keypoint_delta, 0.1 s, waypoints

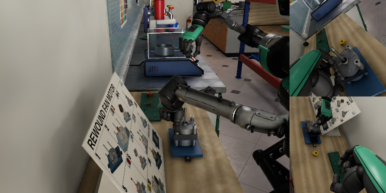R 192 271 1045, 1 100 0, -72 1 -69, 8, tips 17 30 107, 18 64 108, 6 43 74, -10 40 66, -21 39 59. L 94 427 731, 7 99 8, 0 8 -100, 2, tips 17 -35 106, 18 -60 109, 7 -44 63, -10 -41 57, -22 -41 51. Base. Camera 1363, -1 39 92, 100 3 0

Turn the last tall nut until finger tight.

R501499500503501503496501497t499499500i500500500m500500500r500500499l501500499 L500499498509500498490500504t500504500i499496500m500500501r500500500l501501501 B500500501
